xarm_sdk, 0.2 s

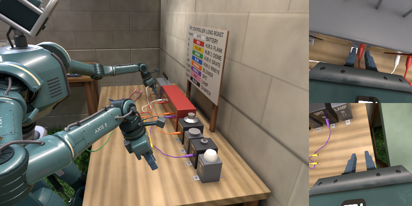R 449 -301 138, 41 1 -91, 2 -100 0, 26. L 619 544 51, 47 0 -88, 0 -100 0, 26. Base. Camera 355 -833 579, 17 90 -40, 98 -18 1
right.set_servo_cartesian([449.4, -301.3, 137.7, 179.9, -24.1, 1.1])
right.set_gripper_position(198)
left.set_servo_cartesian([619.5, 544.5, 51.2, -179.9, -28.3, -0.2])
left.set_gripper_position(203)
base.move(0.0, 0.0, 0.0)

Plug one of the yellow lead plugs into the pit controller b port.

right.set_servo_cartesian([449.4, -301.3, 137.6, 179.9, -24.1, 1.1])
left.set_servo_cartesian([610.7, 543.1, 61.9, -179.9, -28.3, -0.5])
